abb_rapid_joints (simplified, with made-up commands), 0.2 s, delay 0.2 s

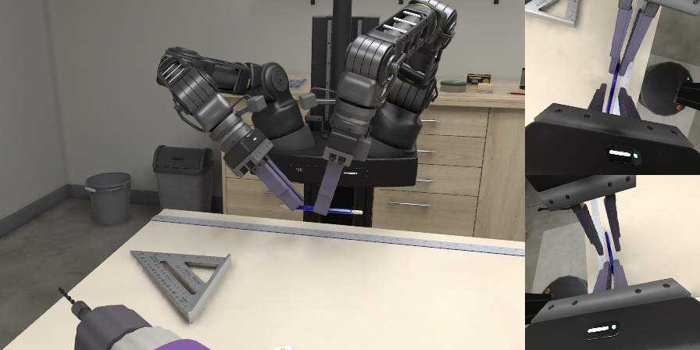R joints 27 65 63 67 -34 67 -67, 636 -4 976, 0 69 -72, 100 -1 0, 8. L joints -9 49 6 60 -10 72 -74, 635 48 975, 0 -26 -97, -100 0 0, 28. Torso joints 539. Camera 1526 162 1318, -92 -23 -31, -24 97 0
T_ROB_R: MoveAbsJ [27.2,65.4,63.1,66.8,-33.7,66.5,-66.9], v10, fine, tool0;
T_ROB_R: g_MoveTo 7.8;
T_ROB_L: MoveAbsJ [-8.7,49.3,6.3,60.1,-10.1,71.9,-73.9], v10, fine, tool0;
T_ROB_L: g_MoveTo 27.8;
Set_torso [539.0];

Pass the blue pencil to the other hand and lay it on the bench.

T_ROB_R: MoveAbsJ [27.1,65.3,62.8,67.1,-33.8,65.6,-66.0], v20, fine, tool0;
T_ROB_R: g_MoveTo 0.3;
T_ROB_L: MoveAbsJ [-8.1,46.7,6.5,60.8,-10.0,73.8,-74.6], v150, fine, tool0;
T_ROB_L: g_MoveTo 67.8;
